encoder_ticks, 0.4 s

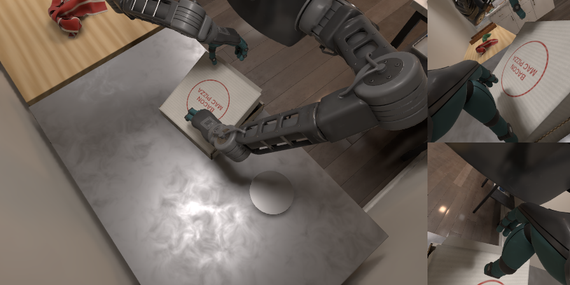R joints 67 24 -70 128 -70 86 120, 204 21 1019, 0 12 -99, -95 32 3, 65, tips 15 7 124, 21 87 125, 4 87 126, -13 88 122. L joints -47 140 19 119 9 31 69, 393 137 939, -5 -19 -98, 5 98 -19, 96, tips 15 12 123, 21 -106 124, 4 -106 125, -13 -107 122. Torso joints 334. Base. Camera 649 450 1782, -26 -29 -92, -74 67 0
2807,2318,1246,3507,1250,3024,3410,65,15,7,124,21,87,125,4,87,126,-13,88,122,1514,3636,2268,3404,2146,2405,2831,96,15,12,123,21,-106,124,4,-106,125,-13,-107,122,334,0,0,2048

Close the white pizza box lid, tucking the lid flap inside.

2886,2170,1191,3470,1229,3099,3396,65,15,6,125,21,87,125,4,87,126,-13,87,122,1454,3707,2323,3326,2069,2350,2969,96,15,12,123,21,-105,124,4,-106,125,-12,-106,122,334,0,0,2048
